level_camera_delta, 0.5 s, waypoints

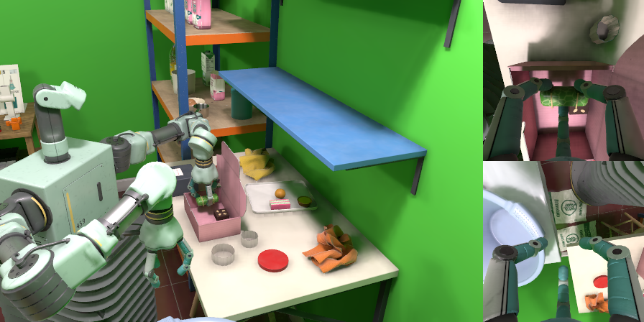R -169 655 744, 0 100 0, 34 0 94, 58, tips 0 -37 146, 32 18 147, -32 18 146. L -117 782 1280, 1 99 16, 64 -13 76, 43, tips 0 28 146, 25 -15 146, -27 -16 147. Base. Camera 846, 1 44 90, 100 -1 0

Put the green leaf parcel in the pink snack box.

R500500500500500500500t500499500i500500500m499500500 L500538500501500500498t500500500i500500500m500500499 B500501500
